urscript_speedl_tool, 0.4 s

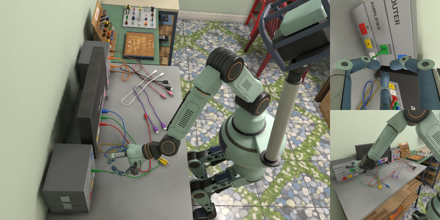R -121 996 629, -88 47 -8, -39 -62 68, 22, tips 0 -19 133, 16 10 133, -17 9 133. Base. Camera 1123, 7 73 68, 100 -9 0

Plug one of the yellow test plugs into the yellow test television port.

speedl(in_tool([-0.038, 0.006, -0.065, 0.09, 0.47, -0.53]), a=5)
rq_move(214)
set_thumb([0.000, 0.000, 0.000])
set_index([0.000, 0.000, 0.000])
set_middle([0.000, 0.000, 0.000])
set_base([0.000, 0.000, 0.000])
